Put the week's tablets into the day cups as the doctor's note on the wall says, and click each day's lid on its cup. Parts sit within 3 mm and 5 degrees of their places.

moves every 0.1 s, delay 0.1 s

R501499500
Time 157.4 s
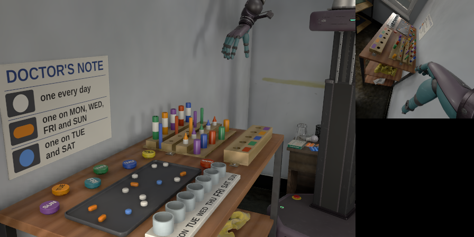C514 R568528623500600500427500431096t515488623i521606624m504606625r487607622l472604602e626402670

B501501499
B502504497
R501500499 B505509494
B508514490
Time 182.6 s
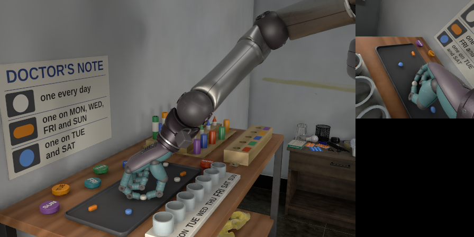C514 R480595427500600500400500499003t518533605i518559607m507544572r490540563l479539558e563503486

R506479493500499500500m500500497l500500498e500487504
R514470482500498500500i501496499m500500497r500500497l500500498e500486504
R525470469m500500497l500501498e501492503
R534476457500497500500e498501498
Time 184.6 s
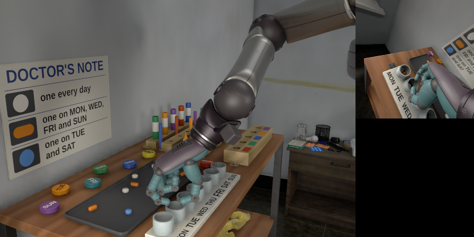C514 R497586403500600500400500493011t517529608i518564608m507545566r490542558l478540553e560505484

R463493512500491500500r500497504l500499504e489479498
R450501515500488500500m500500504r500498503l500500503e484478494
R445509517500486500500r500499503e479478489
R453519515500487501500l501500502
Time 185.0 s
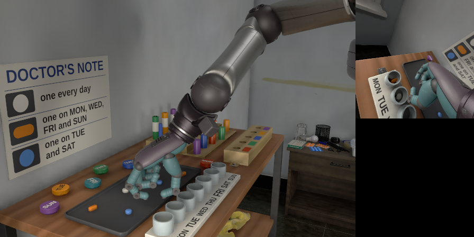C514 R486585407501600500401501484012t518528606i517566608m507544573r490539563l478539558e557499483

R465526511500488501500m499500501r500500502
R481526506r500500502
R491522503m500500501r500501501
R498514501499498500500r500501501
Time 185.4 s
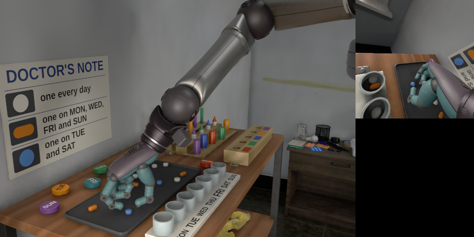C514 R474593411500600500404500472012t517528606i517566608m506544574r490539565l479539559e551496479

hold
hold
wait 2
Rt500505500i501495500
hold
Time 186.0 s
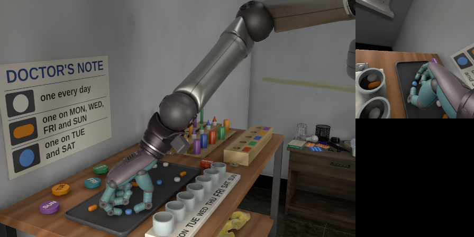C514 R474595411500600499404500470012t517528606i517566608m506544574r490540566l479539559e550497478

Ri500495500
Ri500495500
Rt500501500i500495500
Rt500502500i501495500
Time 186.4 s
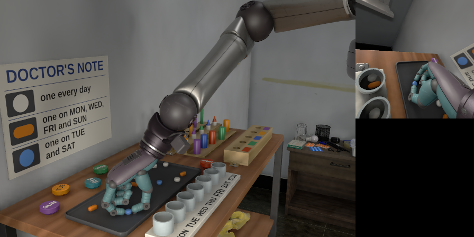C514 R474595411500600499404500470004t518533606i518560608m506544574r490540566l479539559e550497478

Rt500499500i500499500
Rt500502498i500498498m500500498r500500499l500500499
R501496500m500500497r500500497l500500497e502503501
R502490500t501505498i501497499m500500497e503499503
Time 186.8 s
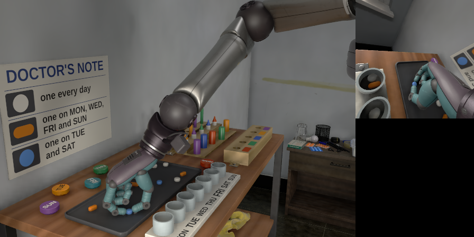C514 R474595411500600500404500470003t517533606i518558607m507544573r490540565l479539559e550497478

R507479499500502501500t501503499m500500497r500500497l501500497e505491507
R517469496500503501500m500500497r500500497e509487511
R531468492501504500500t500503499i500496498m500500497l501501498e515491515
R547475487500505500500m500500497r500500497l500501498
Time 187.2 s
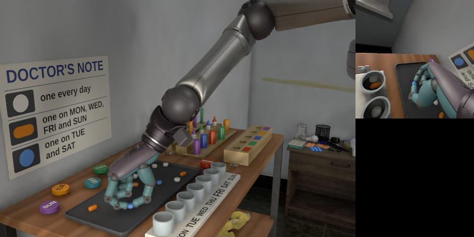C514 R476590410500600500404500472002t518534606i519558608m507544570r490540561l479539556e552495480

R554486484500505500500
R553495485500505500500i501496498m500500497r500501498l500501498e521519511
R543501487500504500500
R530505491
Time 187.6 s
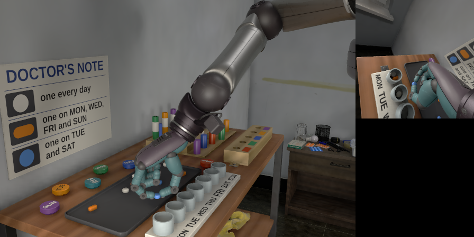C514 R493584405500600500403500478002t518534606i519557608m507544566r491540558l479541553e560499485

R518505494m500501499r499501499
R509503497
hold
hold
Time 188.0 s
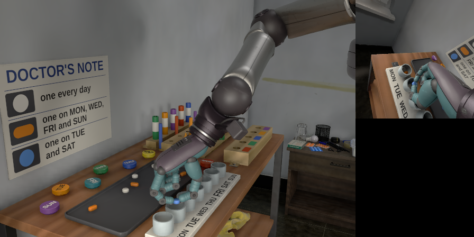C514 R498586403500600500402500479002t518534606i519557608m507545564r490541558l479541552e562502486

hold
R501501500i500497499r500501500
R501502500t500501500i500499500
Rt500499500i500501500r500499500
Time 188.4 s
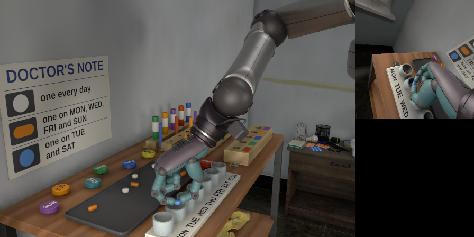C514 R499586403500600500402500479002t518534606i518558608m507545564r490542558l479541552e562502486

R501501501t500496500i500503500r500499500
R498496504500501500500t500495500i500505499
R493492509t499492500i499509499m500499504r500500503l500499503
R482491520500503500500t500496500i499507500m500499507r500499504l500499504e501487504
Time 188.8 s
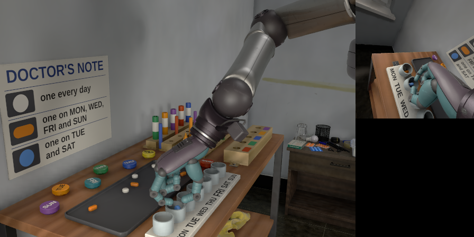C514 R498586404500600500402500480009t518529606i518562608m507545564r490541558l479541552e562502486

R471494531500505500500t500499500m500499507l500499502e502486505
R461498542500508500500m500500505r500500502l500500502e501486504
R455501548500509500500m500500503r500500502e499488502
R453504551500509500500r500500502l500500502e496488500
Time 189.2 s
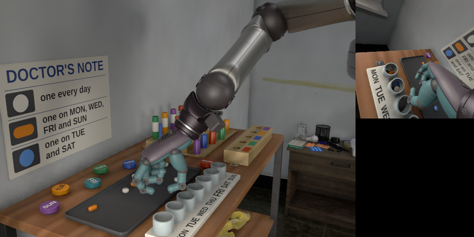C514 R489585414500600500401500485014t518526606i517568608m507544573r490540562l478540556e562497487

R453506551500509500500r500500502e494491498
R458509546500508501500r500500502l500500502e493496496
R465511538500507501500r500500502e492501494
R476513526500505501500r500500502l501500501e493505494
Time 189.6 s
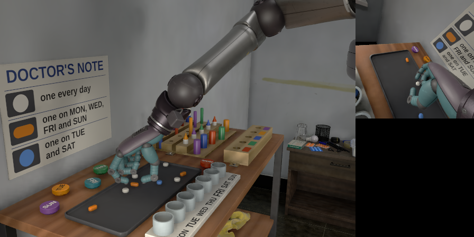C514 R474587430500600500400500495014t518527606i517568608m507544574r490540565l478540558e561494487

R486513516l501499501e495507495
R494509508e498508497
Re498503498
hold
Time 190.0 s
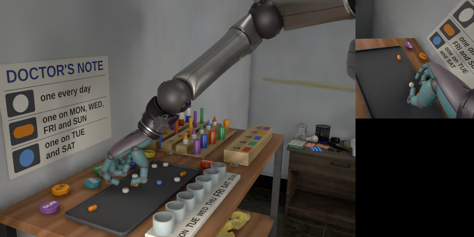C514 R469591435500600500400500498014t518527606i517568608m507544574r490540566l479539560e559496485

R501500500
hold
hold
R501506499
R501511499
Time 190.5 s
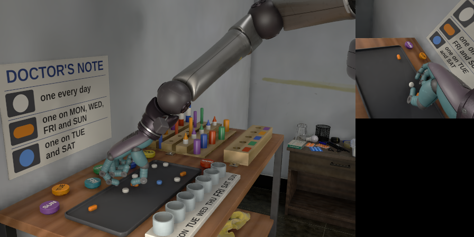C514 R469591436500600500400500498014t518527606i517568608m507544574r490540566l479539560e559496485

R501513499e498511496
R501511500e501511498
hold
hold
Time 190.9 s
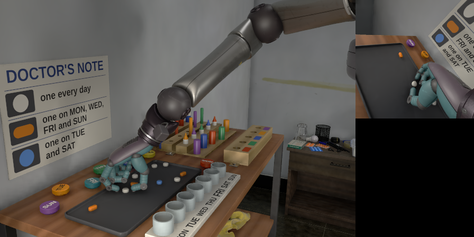C514 R469595435500600500400500498014t518527606i517568608m507544574r490540566l479539560e559498484

hold
Rt500505500i500495500
hold
hold
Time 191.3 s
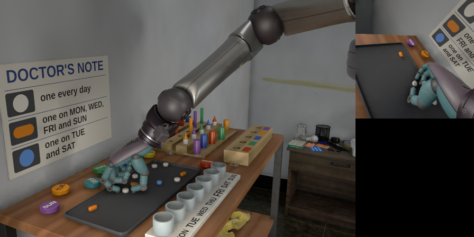C514 R469595435500600500400500498009t518530606i518564607m507544574r490540566l479539560e559499485

Ri501496501
Rt500501500i501496501
Rt500502500i500495500
Rt500503500i500495500
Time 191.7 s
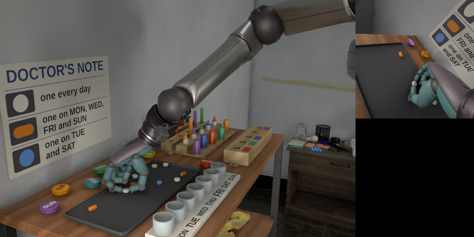C514 R469595435500600500400500498004t518532607i518560608m507544574r490540566l479539560e559499485

Rt500500499i500499500
Rt500502498i500498498m500500499r500500498l500501498
Ri501497498m500500497r500500497l501500497
R501499499t501504499r500500497l501500497
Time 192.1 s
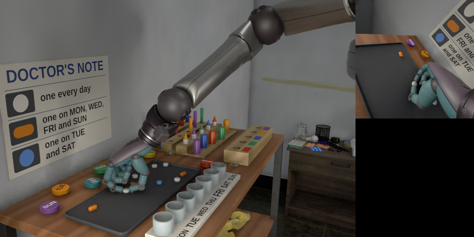C514 R469595435500600500400500498003t517533606i518559607m507544573r490540565l479539558e559499485

R503494498t500503499m500500497r500500497l500500497
R507489495i500496499m500500497r500500497
R518482489m500500497r500500497l500500498
R531478481m500500497r500500497l501501498e514494511
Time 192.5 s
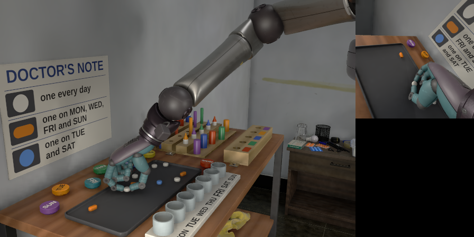C514 R471594435500600500400500498003t518533606i518559608m507544569r490540561l479539555e559498485

R545478473e520500513
R553480468m500500497r500501498l500501498e521504512
R557483465e520508510
R557486465e517510507
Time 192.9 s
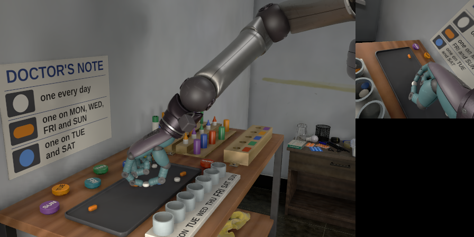C514 R484587426500600500400500498003t518533606i518559608m507544565r490540558l479541553e565498489

R552490468m500501499r499502499l500501500e513512504
R544495474e510512502
R531501481e506513499
R520506488
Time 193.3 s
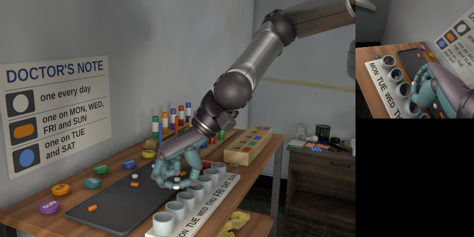C514 R500584416499600500400499499003t518533606i518559608m507545564r490542557l478542552e570501491

R511506494
R505504497
hold
hold
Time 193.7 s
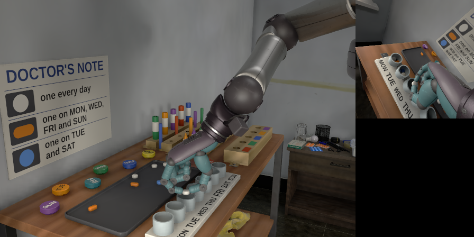C514 R504586414500600500400500498003t518533606i518559608m507545564r490542557l478542552e571504490

hold
R501501500t500502499
R501502500t500501500i500499500
Rt500499500i500501500
R500500500t500496501i500503500
R497495500501501500500t500495501i500504500
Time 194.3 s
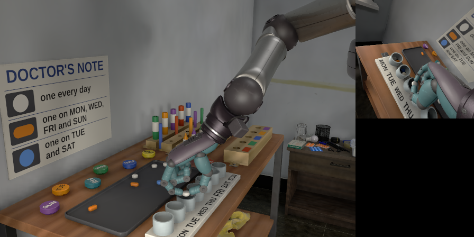C514 R504587414500600500400500498004t518533607i518559608m507545564r490542557l478542552e571504490

R490491500501503500500t500497500
R476490500501508500500t500500499i499503499m500499505r500498503l500499502e484501491
R462492500500514500500m500499507r500497504l501498505e476506484
R449496499500519500500i500501500m500499507r500499506l500498505e468512476
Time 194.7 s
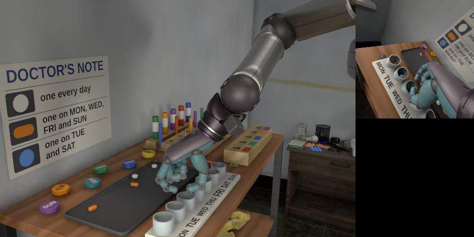C514 R501585414500600501400500501010t518529607i518564608m507544565r490542558l478541553e569504489

R441500499500522500500m499500505l500500503e463515469
R437503499500524500500r500501503l500500502e461516464
R436506499500524500500m500500502r500500502e460514460
R437509500500524501500r500500502e461514456
